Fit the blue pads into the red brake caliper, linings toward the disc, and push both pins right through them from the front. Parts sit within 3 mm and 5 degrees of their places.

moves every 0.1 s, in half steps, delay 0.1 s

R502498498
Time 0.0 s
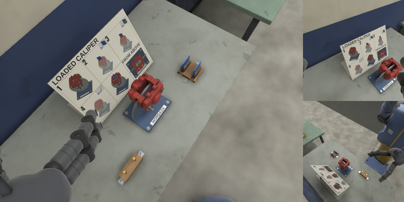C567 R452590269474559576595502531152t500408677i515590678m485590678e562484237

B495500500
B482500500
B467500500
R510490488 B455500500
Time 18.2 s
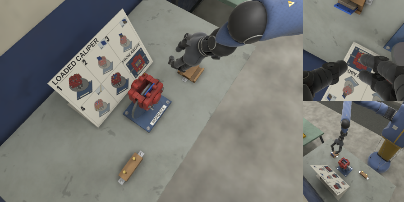C567 R523668369465583543474536410020t500478677i515520678m485520678e656563338

R526524532508450462500
R522522532502450462500e484520506
R518524530496450462500e472524508
R518526528490450462500e456512504
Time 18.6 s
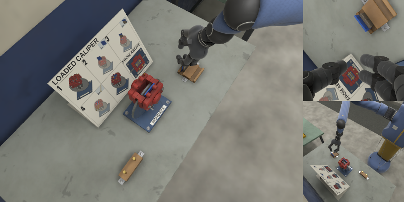C567 R529674376474590535519541411020t500478677i515520678m485520678e656567339

R516526526484450462500e438500500
R516528524480450464500e424500498
R516534524476450466500e412504497
R516540526474452470500e398514495
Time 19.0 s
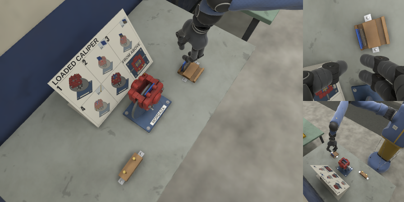C567 R533681382490598516560519422020t500478677i515520678m485520678e645568339

R516552526474458474500e394526493
R516558526476466480500e398536493
R514554520484478488500
R512542512
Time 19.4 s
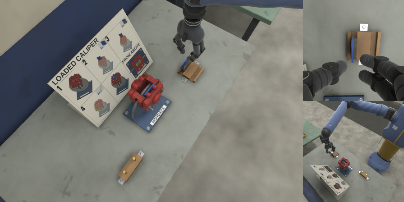C567 R536693387505600496581494441020t500478677i515520678m485520678e625571338

R508522502
R504502498502500500500
hold
hold
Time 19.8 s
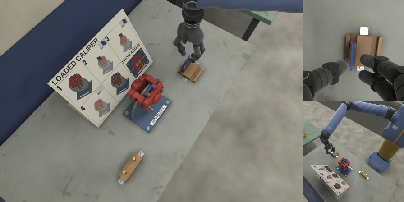C567 R538697388506600495582492443020t500478677i515520678m485520678e622575338

R500522500t500501500m500499500
R504542504i500499500
R504548502
R500534500502500500500
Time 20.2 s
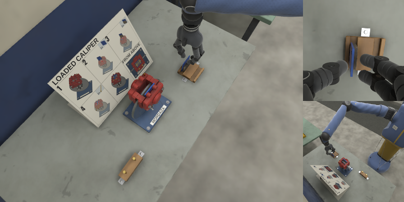C567 R538703389507600495582492443018t500479677i515520678m485520678e621578338

R500518496
hold
hold
Rt500505500i500496500m500496500
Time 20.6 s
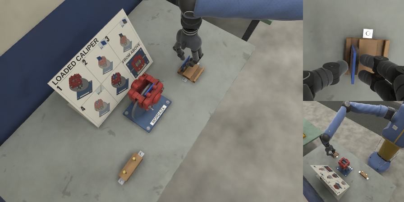C567 R538707389507600496582492443018t500479677i515519678m485520678e620581339

Rm500495500
Rt500505500i500495500m500495500
Rt500505500i500495500m500495500
Rt500505500i500495500m500495500
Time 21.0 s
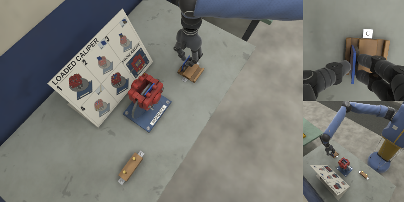C567 R538707389507600496582492443008t500484677i515515678m485515678e620581339

Rt500505500i500495500m500495500
Rt500501500i500495500m500495500
Rt500506497i500496498m500495498
Rt500518491i500488494m500487494
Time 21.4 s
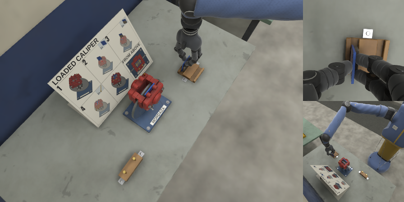C567 R538707389507600496582492443002t500487677i515511679m485511679e620580339

Rt500528484i500480490m500480489
Rt500530482i500478489m500478488
Ri500477489m500477489
hold
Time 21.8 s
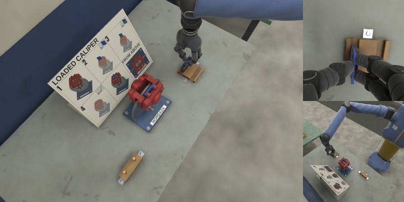C567 R538708389507600496582492443000t500490676i515510678m485510678e620581339

Rm500478489
Rt500529484
R500492498
R500472498
R500446496502500502500
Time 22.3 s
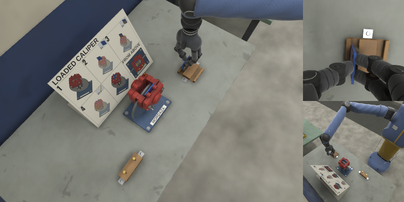C567 R538707389507600496582492443000t500490676i515510678m485510678e621580339

R500422494508500506500
R502410492516500510500e556448498
R500406488530498520500
R496410482542498528500
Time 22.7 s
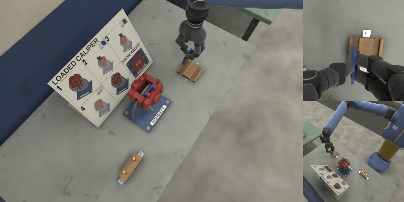C567 R538691389501600505582502443000t500490676i515510678m485510678e629572338

R490418474546500534500e630494505
R480420468546500536500e616516505
R472422462540500532500e588514501
R462418452532498528500e554500498
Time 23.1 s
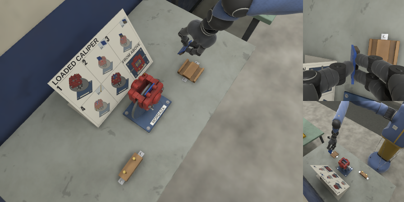C567 R534674385477590537577540451000t500490676i515510678m485510678e655567339

R452424442518498520500e516488496
R446428438506498512500e486478494
R440438436498498506500e464474494
R436446432492498504500e452472492
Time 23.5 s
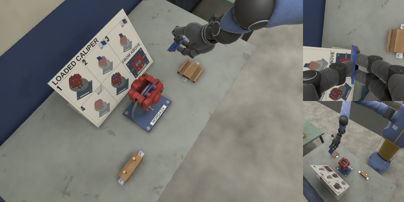C567 R524659373466582546572555457000t500490676i515510678m485510678e659564338

R434452432482498494500e428464488
R432458432472498484500e400450479
R434466438464498472500e374448471
R440476444458498464500e356462467
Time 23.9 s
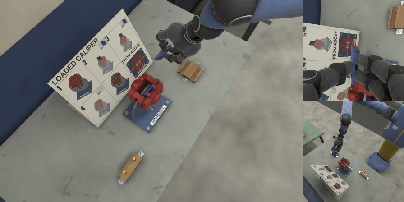C567 R510650359471590533575543450000t500490676i515510678m485510678e644554335

R444482450460500464500
R448488454464500464500
R450494450468500468500e344494447
R446498444476502474500e354482433
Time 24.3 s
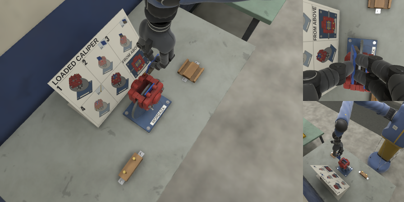C567 R499648348495600506582507443000t500490676i515510678m485510678e614548326

R450500448484500482500e380476433
R460498456492500490500e418480447
R476498470e452486466
Re478496484
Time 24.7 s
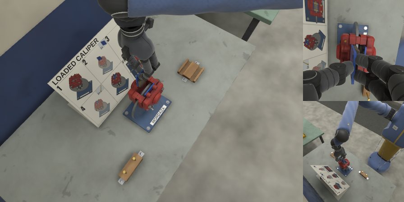C567 R489649338507600496582492443000t500490676i515510678m485510678e589542312

R500498496
hold
Rt500528484i500477488m500477488
hold
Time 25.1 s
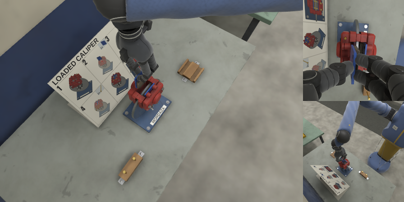C567 R489649338507600496582492443000t500490676i515510678m485510678e589541312

hold
hold
hold
R504502496
R506508498500498498500
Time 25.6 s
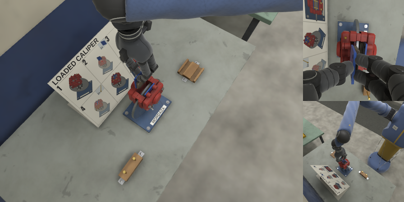C567 R489649338506600496582492443000t500490676i515510678m485510678e589541312

R506516498
R502522498
R500522498
R500518498
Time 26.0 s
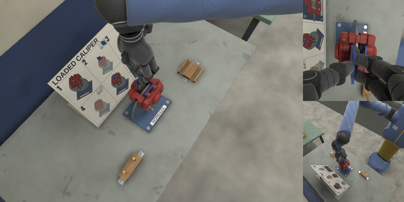C567 R490653338507600496582491444000t500490676i515510678m485510678e589543313

R498510498
R496508500
R496506500
R498508498
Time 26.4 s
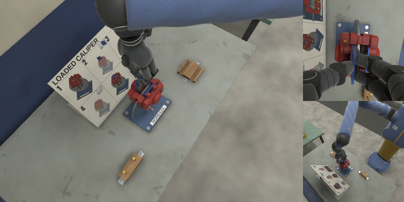C567 R489656338507600496582491444000t500490676i515510678m485510678e588545313

R500514496
R502524496
R504530496
R504530496
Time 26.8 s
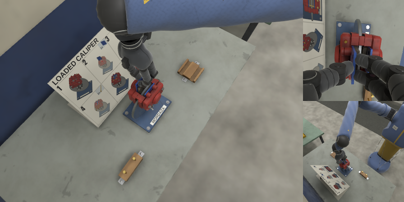C567 R489661338508600495582491444000t500490676i515510678m485510678e587548314

R502526496
R502522496
hold
R502500498
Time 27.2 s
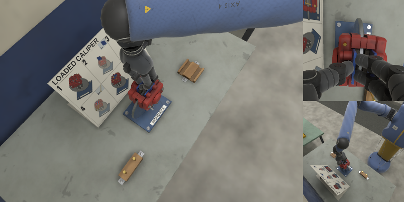C567 R489667338508600495582491444000t500490676i515510678m485510678e587552316

hold
hold
R500498498t500515493i500488495m500488495
Rt500501500i500499500m500499500
